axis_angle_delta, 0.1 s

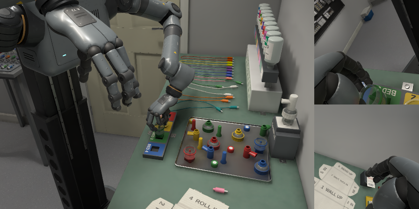R 516 -253 507, 0 0 -100, 100 0 0, 96, tips 17 -13 122, 29 106 123, 6 107 125, -18 107 121. L 300 160 79, 0 0 -100, 33 94 0, 33, tips 16 -21 123, 26 -71 125, 6 -71 125, -14 -43 56. Base. Camera 851 -529 729, -53 66 -53, 79 61 -4

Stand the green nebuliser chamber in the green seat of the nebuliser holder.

right position: 0.0 0.0 0.0
left position: 0.0 0.0 -0.1; rotation: -0.73 -0.17 0.67 1.5; gripper: 1.8; thumb: 0.1 -1.0 -0.2; index: 0.0 0.5 -0.1; middle: 0.0 0.6 -0.2; ring: 0.0 0.1 0.1
base: 0.0 0.0 0.0
